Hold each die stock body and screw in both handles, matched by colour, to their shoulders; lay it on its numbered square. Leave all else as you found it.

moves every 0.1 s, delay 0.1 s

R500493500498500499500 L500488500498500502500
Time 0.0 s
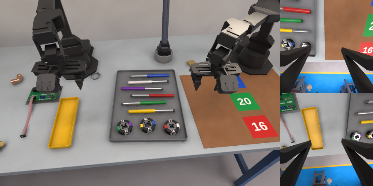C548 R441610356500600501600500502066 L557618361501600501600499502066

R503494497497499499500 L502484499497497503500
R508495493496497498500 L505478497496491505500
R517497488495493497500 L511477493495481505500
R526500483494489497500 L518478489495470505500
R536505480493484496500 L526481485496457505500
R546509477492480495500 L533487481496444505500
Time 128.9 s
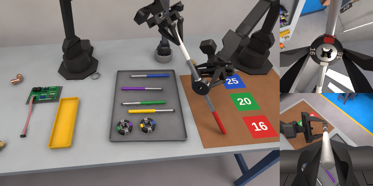C548 R533579379549577458436498423016 L546610361436497423565444448060

R499483501535556463500
R499483501535557463500
R498483500535556463500
R498483499535557463500
R497483499535557463500
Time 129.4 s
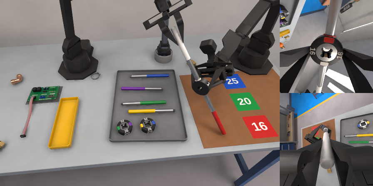C548 R534578379550576459417555501016 L546610361436497423565445448060

R497482499535556464500
R497482499535556464500
R497482498535556463500
R497482498535556463500
R497482498535557463500
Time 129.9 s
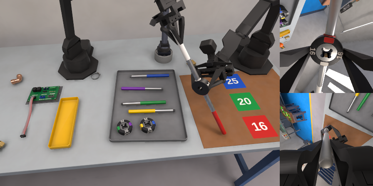C548 R534578379550575458481557580016 L546610361436497423565444448060

R496482498535557463500
R495483497534557463500
R495483497534557464500
R494483497534557464500
R494484498534556464500
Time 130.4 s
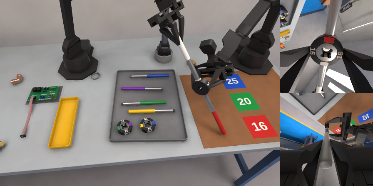C548 R534578378550575457565500576016 L546610361436497423565444448060

R494484498535557464500
R494485498535557464500
R494485499535557464500
R494485499535557464500
R495485500536557463500
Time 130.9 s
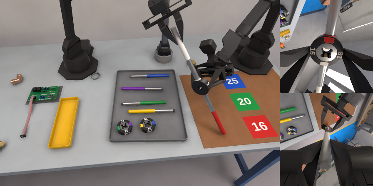C548 R534578378549576457582443494016 L546610361436497424565445448060

R496485501536558463500
R496486501536557463500
R496486502536557463500
R496485502536557463500
R496485502530548469510
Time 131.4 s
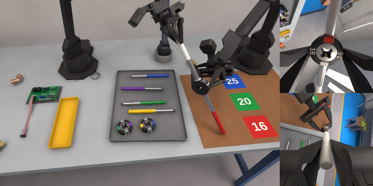C548 R533578378549576457514445418016 L546610361436497424565445448060

R496485501518530479504
R496484500501505495511
R495483499483478511500
R495483498469458522523
R496483497462448528500
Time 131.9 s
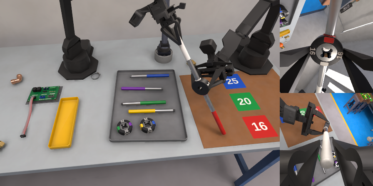C548 R533578378548577458476465409027 L546610361436497423565445448060

R497483497461445530500
R496483498460444531500
R497483499460444531500
R498483499460444531500
R498483500461444531500
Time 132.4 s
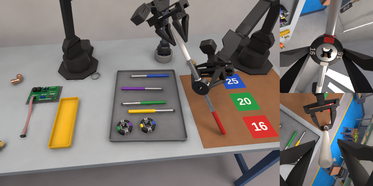C548 R533578377549575456559434453048 L546610361436497423565445448060

R498484502461444531500
R499484503462444530500
R499484503462444530500
R499484503461443530500
R499484503461443530500
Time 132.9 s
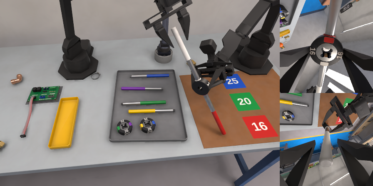C548 R534578378550575456584470544048 L546610361436497423565445448060

R498484503461444530500
R497485503461444530500
R497486503461444530500
R496486503462444530500
R496486503462444530500
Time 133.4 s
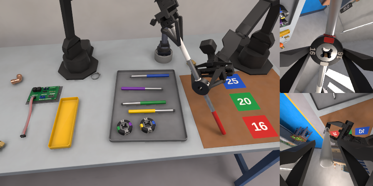C548 R535577378551575457522536590048 L546610361436497423565445448060

R495487503461444531500
R495487503461444530500
R495487503461444530500
R494487503461444531500
R493487502461444531500
